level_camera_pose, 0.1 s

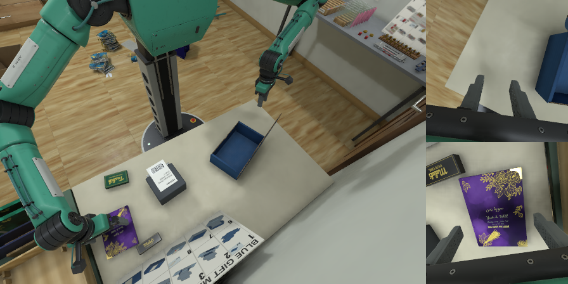R -292 749 75, 18 98 9, -87 20 -46, 110. L 299 672 643, 14 99 -10, -58 0 -81, 40. Base. Camera 1613, 8 86 51, 100 -9 0
R427687269518598509413520454110 L575668411514599490442500419040 B500500500

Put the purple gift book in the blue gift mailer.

R427688269518598509413520454110
